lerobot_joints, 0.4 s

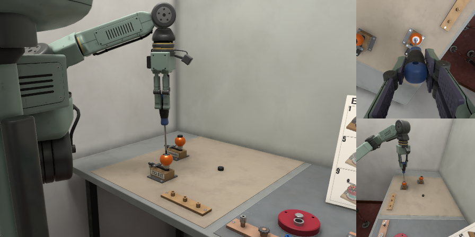R joints -58 110 66 99 65 109 22, 671 28 248, 1 0 -100, -95 -31 -1, 29. Torso joints 587. Camera -93 -492 409, 83 51 -22, 52 -85 0
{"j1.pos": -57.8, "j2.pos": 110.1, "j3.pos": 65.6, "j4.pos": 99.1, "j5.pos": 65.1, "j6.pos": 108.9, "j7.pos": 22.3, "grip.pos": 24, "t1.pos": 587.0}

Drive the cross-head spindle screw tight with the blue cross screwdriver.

{"j1.pos": -57.2, "j2.pos": 109.5, "j3.pos": 66.0, "j4.pos": 98.7, "j5.pos": 65.4, "j6.pos": 109.3, "j7.pos": 39.5, "grip.pos": 17, "t1.pos": 586.9}
